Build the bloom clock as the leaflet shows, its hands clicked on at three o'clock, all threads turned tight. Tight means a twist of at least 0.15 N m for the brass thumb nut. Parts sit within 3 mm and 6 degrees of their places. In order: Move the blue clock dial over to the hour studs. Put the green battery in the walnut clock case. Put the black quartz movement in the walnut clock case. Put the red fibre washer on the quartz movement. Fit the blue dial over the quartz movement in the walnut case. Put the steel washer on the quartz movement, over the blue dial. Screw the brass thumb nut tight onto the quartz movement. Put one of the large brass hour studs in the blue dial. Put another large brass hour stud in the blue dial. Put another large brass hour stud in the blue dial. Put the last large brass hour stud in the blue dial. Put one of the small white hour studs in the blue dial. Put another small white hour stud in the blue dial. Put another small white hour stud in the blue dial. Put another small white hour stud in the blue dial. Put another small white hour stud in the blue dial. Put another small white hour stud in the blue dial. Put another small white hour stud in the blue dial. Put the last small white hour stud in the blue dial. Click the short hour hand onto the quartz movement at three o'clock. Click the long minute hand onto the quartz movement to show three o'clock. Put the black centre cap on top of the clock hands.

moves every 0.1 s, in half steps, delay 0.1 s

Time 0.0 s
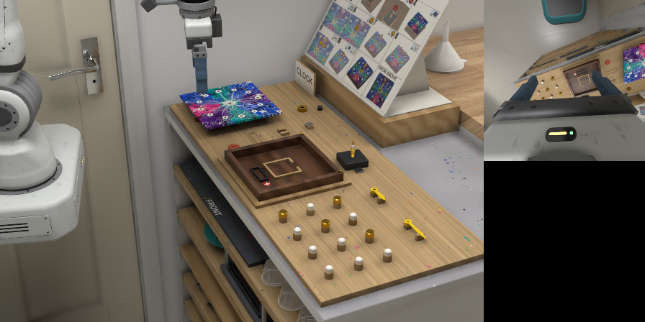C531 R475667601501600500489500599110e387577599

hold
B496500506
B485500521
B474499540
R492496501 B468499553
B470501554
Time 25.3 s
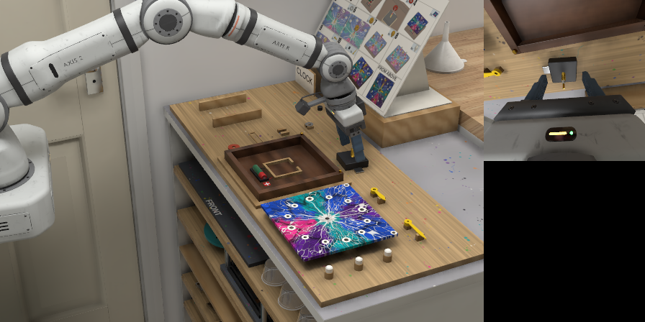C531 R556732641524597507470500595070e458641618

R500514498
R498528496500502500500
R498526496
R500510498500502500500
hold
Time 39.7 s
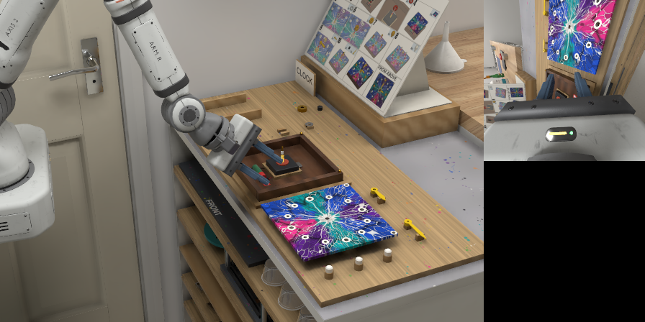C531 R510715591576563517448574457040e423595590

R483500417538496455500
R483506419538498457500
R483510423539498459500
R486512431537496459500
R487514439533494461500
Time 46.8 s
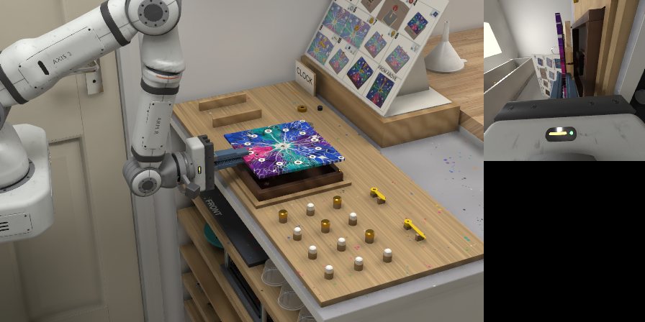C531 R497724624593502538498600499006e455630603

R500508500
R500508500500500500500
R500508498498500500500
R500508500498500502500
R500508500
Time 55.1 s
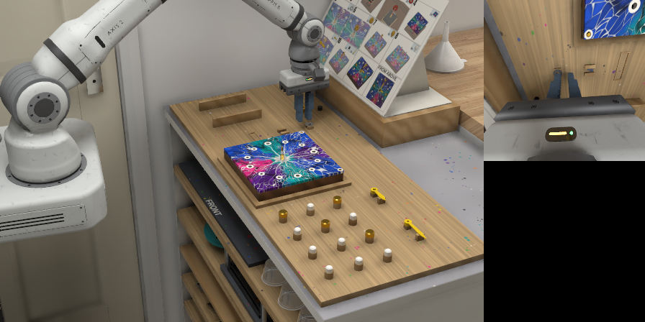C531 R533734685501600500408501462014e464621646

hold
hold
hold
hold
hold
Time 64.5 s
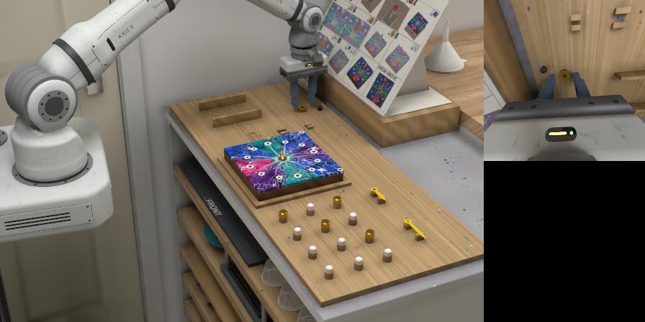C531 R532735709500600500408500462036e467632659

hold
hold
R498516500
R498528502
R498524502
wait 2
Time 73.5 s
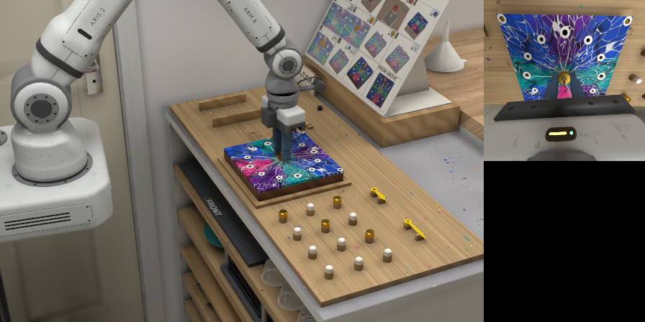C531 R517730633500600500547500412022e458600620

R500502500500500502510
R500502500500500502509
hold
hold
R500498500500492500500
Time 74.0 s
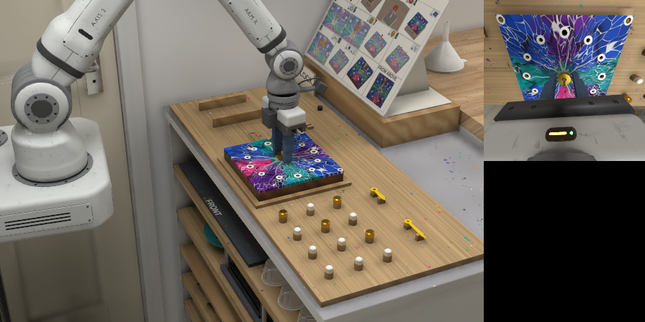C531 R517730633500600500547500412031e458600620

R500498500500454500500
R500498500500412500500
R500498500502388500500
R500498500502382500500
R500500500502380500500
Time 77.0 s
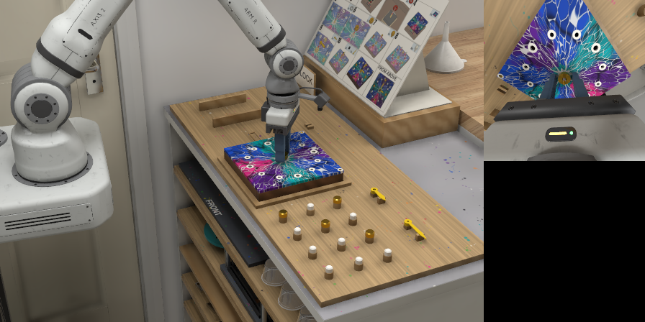C531 R517730633500600500470500405031e458600620

R500498498500500500469
hold
hold
hold
hold
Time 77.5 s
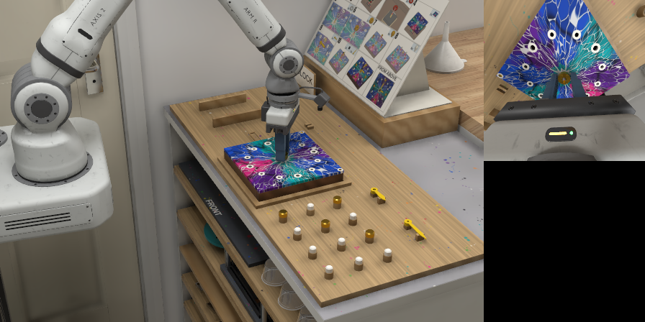C531 R517730633500600500471500404023e458600620

hold
R498500500500508500500
R498500500500548500500
R500500500500590500500
R500500500500614500500
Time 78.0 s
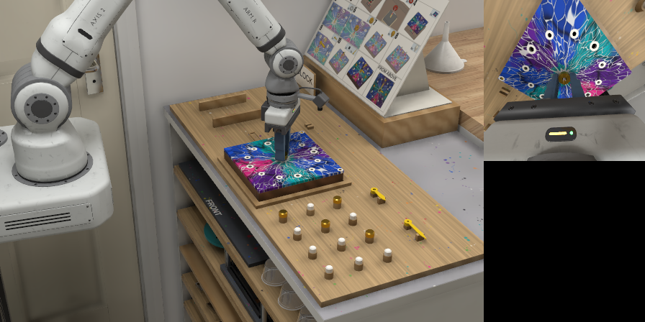C531 R516730633500600500458500409022e458600620

R500500500500618500500
R500500500498618500500
R500500500498618500500
R500500500498618500500
R500500500498618498500
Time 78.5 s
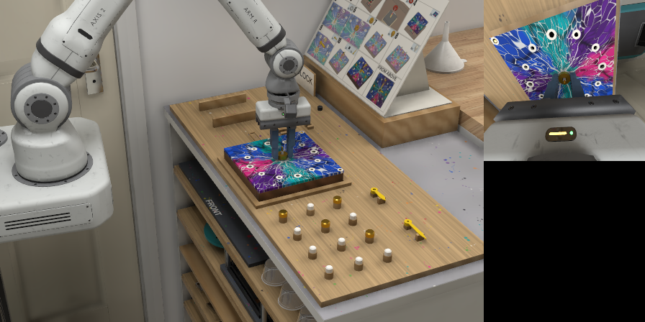C531 R516730633500600500401500489022e458600620

R500500500498618498500
R500500500500620500500
R500500498500620500500
R500502498498618500500
R500500500498618500500
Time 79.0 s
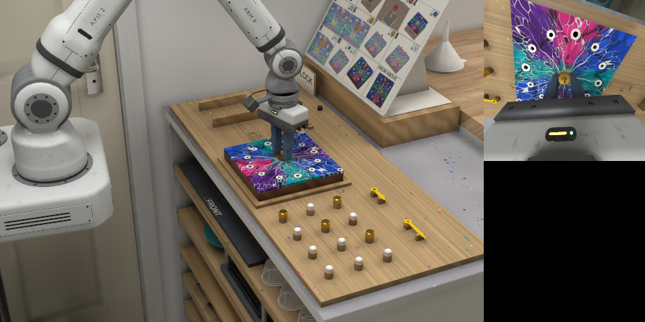C531 R516730633500600500442500582022e458600619

R500500500498618500500
R500500500498618500500
R500502498498618500500
R500502498500620500500
R500502498500620500500
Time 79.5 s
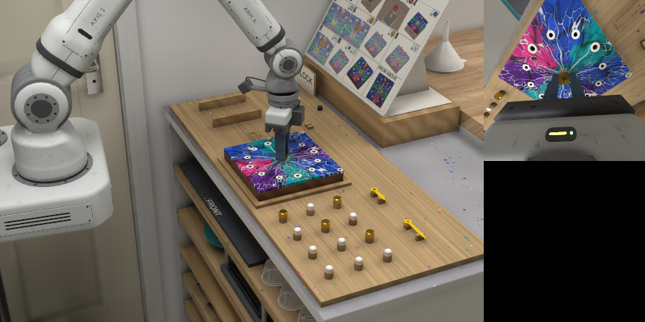C531 R517730633500600500542500591022e458600620

R500502500498618500500
R500502500498618500500
R500502500498618500500
R500502498498618500500
R500502500498618502500
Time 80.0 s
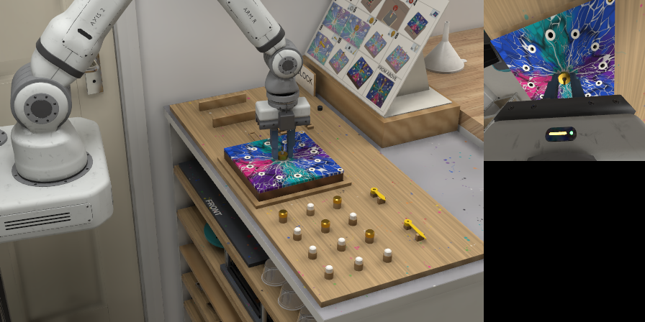C531 R517730633501600500600499508022e458600620

R500500500500620500500
R498502500500620500500
R500502500500612500500
R500500500498572500500
hold
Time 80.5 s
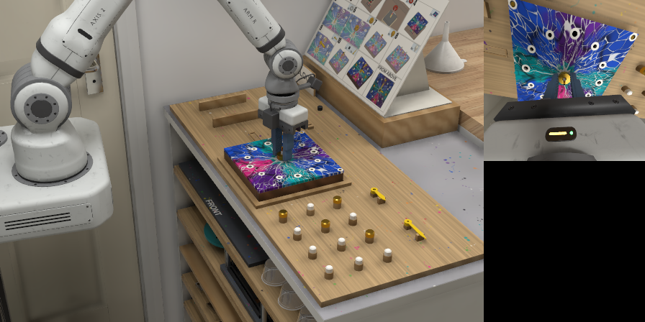C531 R517730633500600500557500418022e458600620

R500500500500504500500
hold
hold
R500500500500500500510
R500500500500500500509
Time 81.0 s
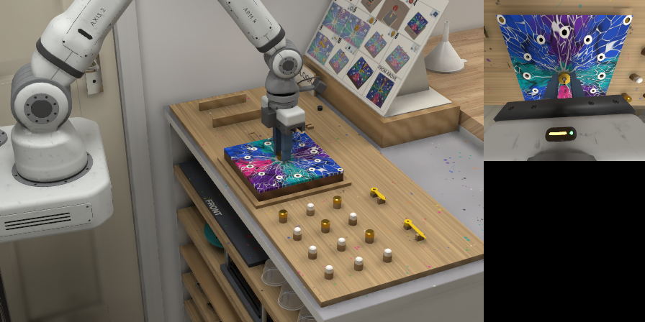C531 R517730633500600500546500411022e458600620

hold
hold
R498500500500492500500
R498500500500454500500
R500500500500410502500
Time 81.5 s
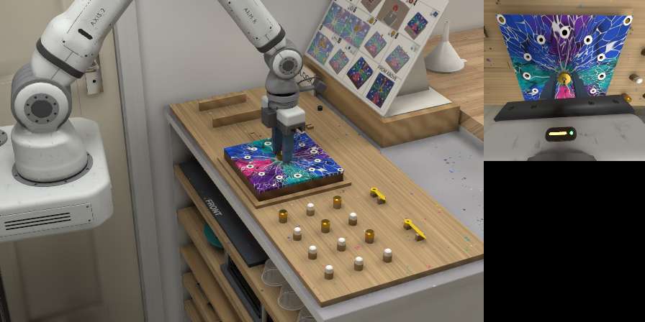C531 R516730633500600500548500412031e458600620

R500500500500386502500
R500500500502382500500
R500498500502382500500
R500498498502382500500
R500500500500382500500
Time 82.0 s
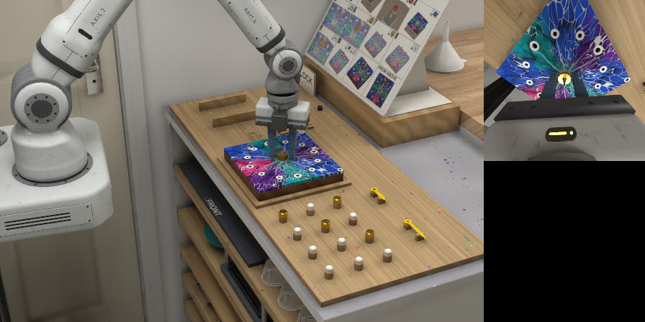C531 R516730633500600500599500486031e458600620

R500500500500382500500
R500500500500382502500
R500500498502382502500
R500500500502382500500
R500498500502380500500
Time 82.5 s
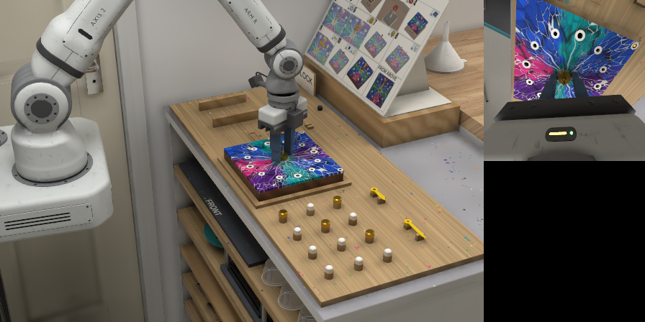C531 R517730633500600500561500579031e458600620

R498498500500380500500
R500500500500382500500
R500500500500382500500
R500500500500382500500
R500500500502382500500
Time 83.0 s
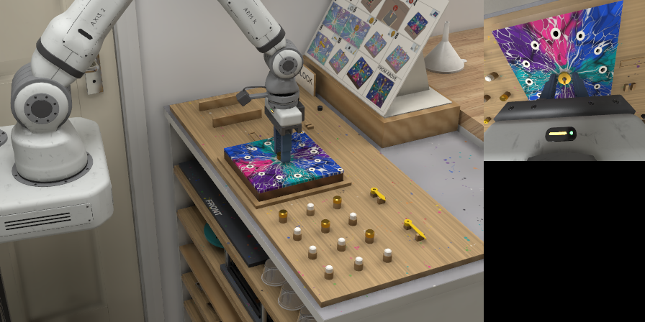C531 R517730633500600500461500592031e458600620

R500500500502382502500
R500500500500382500500
R500500500500382500500
R498498500500382500500
R500498500502382500500
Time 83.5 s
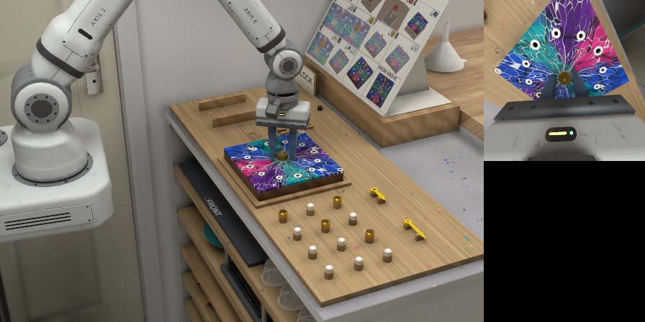C531 R517730633500600500401500511031e458600620

R500500500502380500500
R500500500500380500500
R500500500500382500500
R500500500502390500500
R500500498502428500500
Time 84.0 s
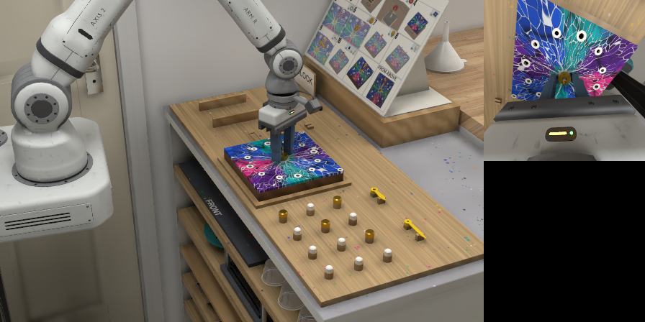C531 R517730633500600500442500419031e458600620

R500500498500472500500
R498498500
hold
R500500500500500500469
hold
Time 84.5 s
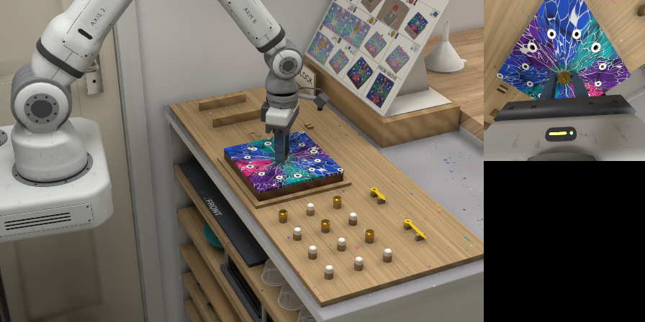C531 R516730633500600500470500405031e458600620

R500500500
hold
R500498500500508500500
R500498500500548500500
R500500500500590500500
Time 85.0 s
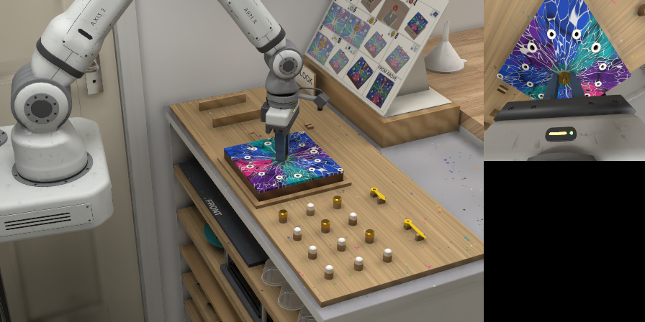C531 R516730633500600500468500405022e458600620

R500500500498612500500
R500500500498618500500
R500500500498618500500
R500500500498618498500
R500500500498618500500
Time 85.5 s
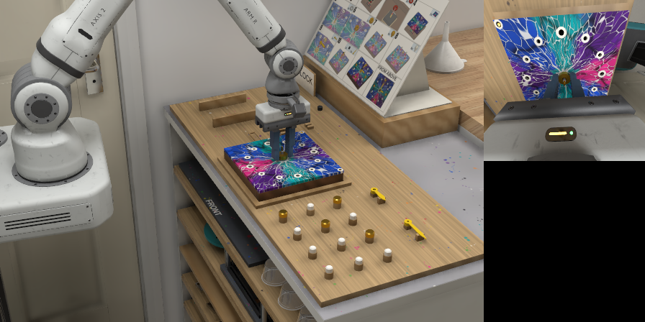C531 R516730633500600500405500469022e458600620

R500500500500620500500
R500500498500620500500
R500500500498618500500
R500500500498618500500
R500500500498618500500
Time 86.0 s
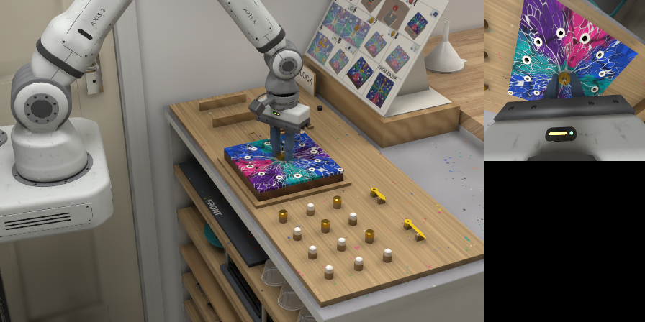C531 R516730633500600500426500567022e458600620

R500500500500620500500
R500500500498620500500
R500500500498618500500
R500500500498618500500
R500500498500618500500
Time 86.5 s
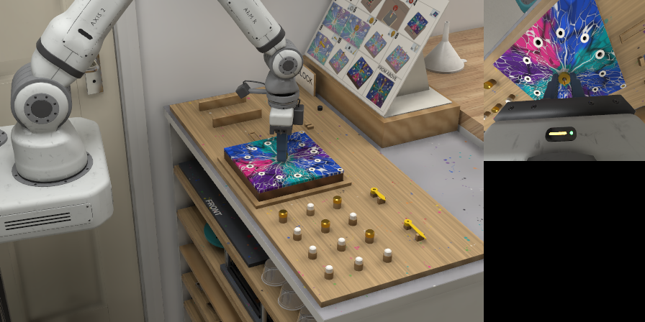C531 R516730633500600500523500597022e458600620

R500500498500618500500
R500500498500618500500
R500500500498620500500
R500500500498620500500
R500500500498618500500
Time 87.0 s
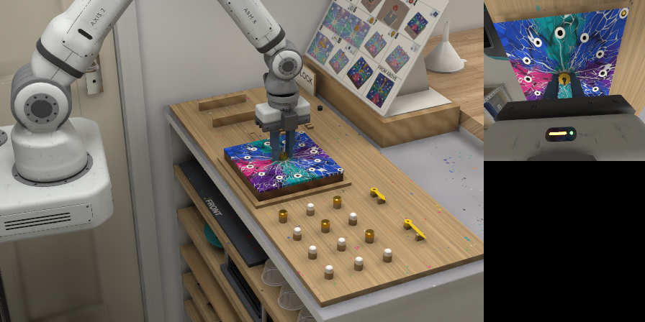C531 R516730633500600500596500528022e458600620

R500500500500618500500
R500500500500618500500
R500500498498620500500
R500500500498612500500
R500500500500572500500
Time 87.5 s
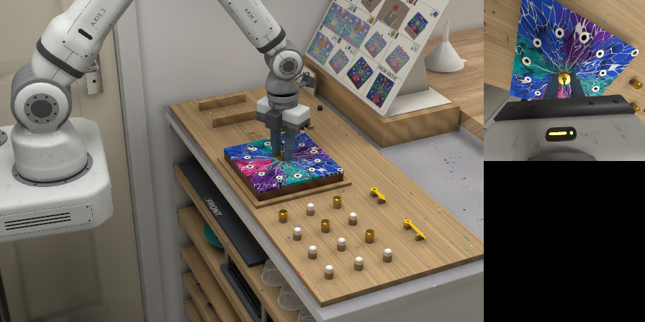C531 R516730633500600500571500430022e458600620

R500500500500528500500
hold
hold
R500500500500500500510
R500500500500500500509
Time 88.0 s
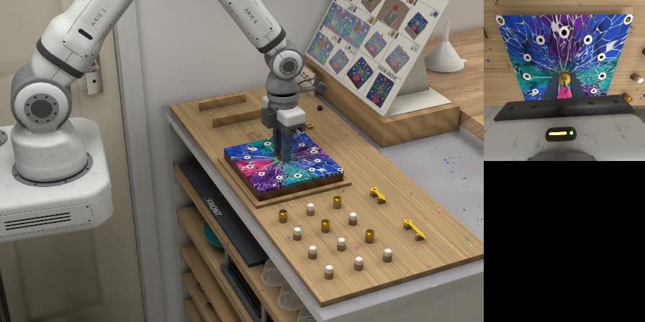C531 R517730633500600500546500411022e458600620

hold
hold
R500500500500492500500
R498500500500452500500
R498500500500410500500
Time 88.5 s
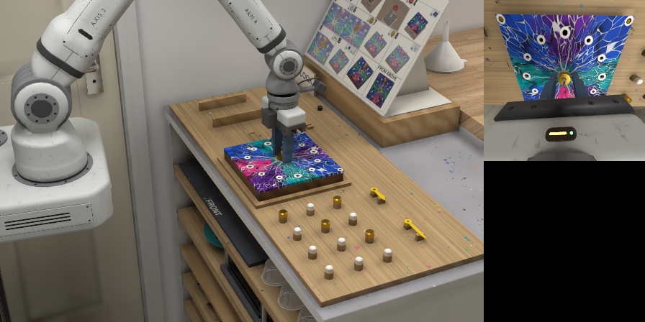C531 R517730633500600500550500414031e458600620

R500498500502388500500
R500498498502382500500
R500500498502382500500
R498500500500382500500
R500500500500382500500
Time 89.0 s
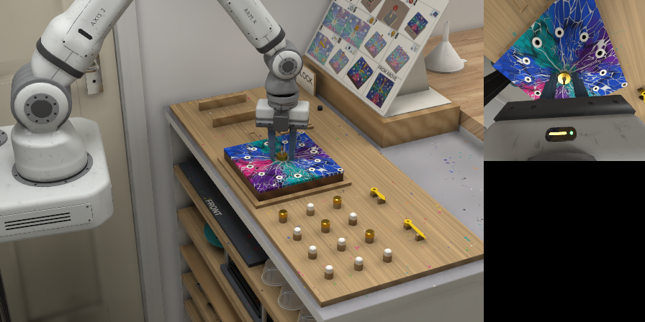C531 R516730633500600500600500496031e458600620

R500498500500380502500
R500500500500382502500
R500500500502382500500
R500500500502382500500
R500498500502382500500
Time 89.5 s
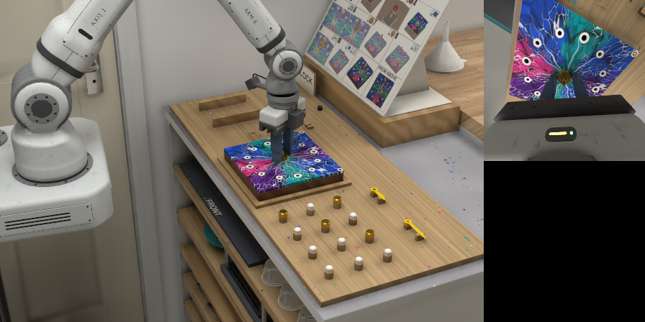C531 R516730633500600500553500585031e458600620

R500500500500382500500
R500500500500380500500
R498500500500380500500
R498500500500382502500
R500500500500382502500
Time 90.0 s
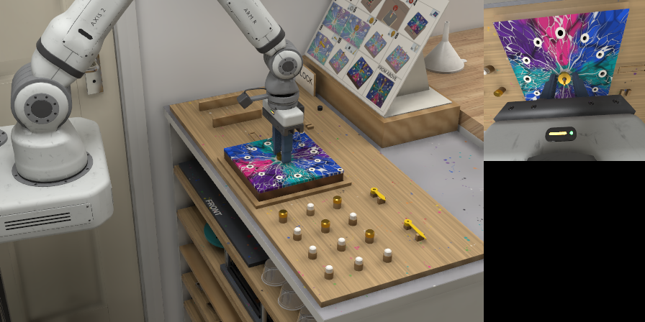C531 R516730633500600500451500587031e458600620

R500500500502382500500
R500498500502382500500
R500498498502382500500
R500500500500382500500
R500500500500382500500
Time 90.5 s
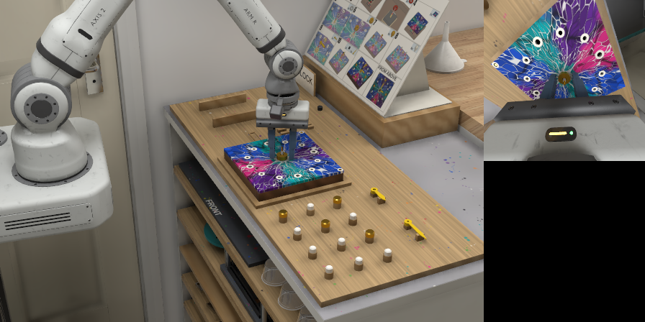C531 R516730633500600500400500501031e458600620

R500500500500382500500
R500498500502382500500
R500500500502380500500
R500500500502388500500
R500500500500428500500
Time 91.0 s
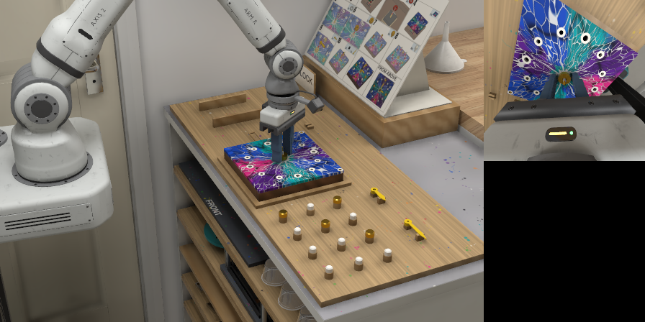C531 R516730633500600500450500413031e458600620

R500500500500472500500
hold
hold
R500498498500502500469
hold
R498500500500500500500
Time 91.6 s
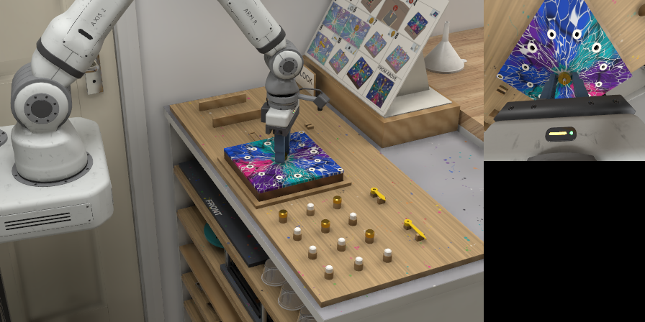C531 R516730633500600500470500405031e458600620

hold
R498500500500508500500
R500500500500546500500
R500500500500590500500
R500500500500614500500
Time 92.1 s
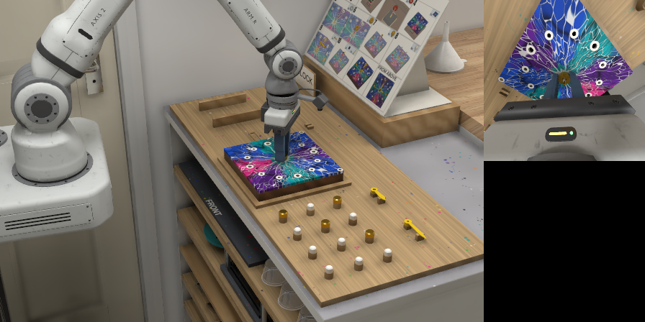C531 R516730633500600500458500409022e458600620

R500500500498618500500
R500500500498618500500
R500500500498618500500
R500500500500618500500
R500502500500618500500
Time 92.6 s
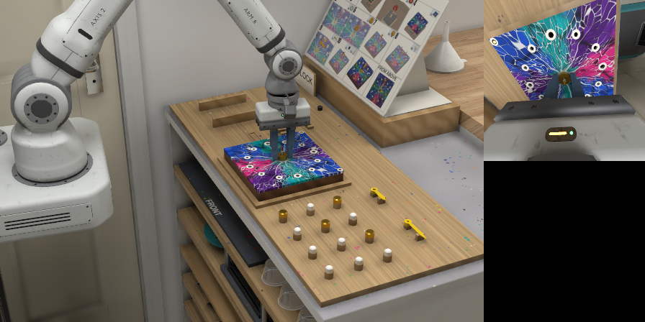C531 R516730633500600500401500490022e458600620

R500502500498618500500
R500500500498618500500
R500500500498620500500
R500502500498620500500
R500502500498618500500
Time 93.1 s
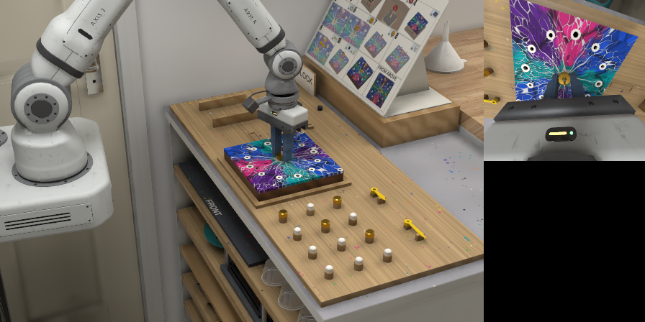C531 R516730633500600500442500582022e458600620

R500502500500618500500
R500502500500618500500
R500502500498618500500
R500500500498618500500
R500502500498620500500
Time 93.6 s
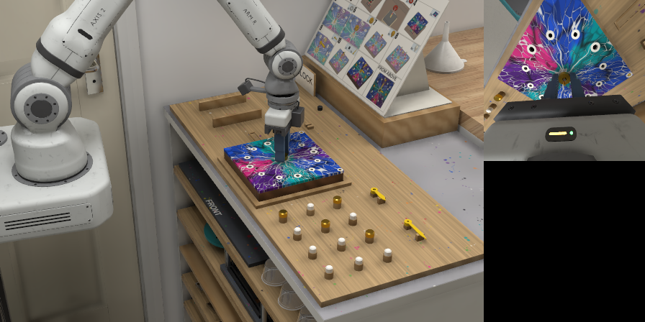C531 R516730633500600500543500591022e458600620

R500502498500620500500
R500502498498618500500
R500502498498618502500
R500500500498618502500
R498502498498618500500
